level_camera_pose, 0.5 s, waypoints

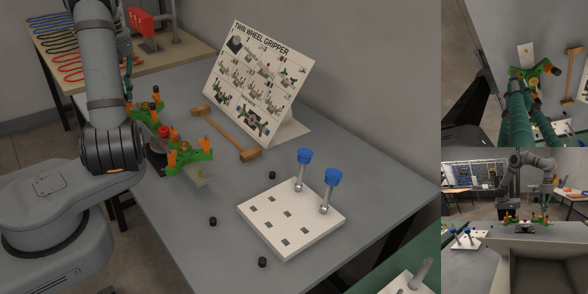R -295 516 894, 0 100 1, 44 -1 90, 17. Base. Camera 1523, 0 63 78, 100 0 0
R426629474500600501544499590017 B500500500

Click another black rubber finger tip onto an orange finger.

R426631474500600500544500590008
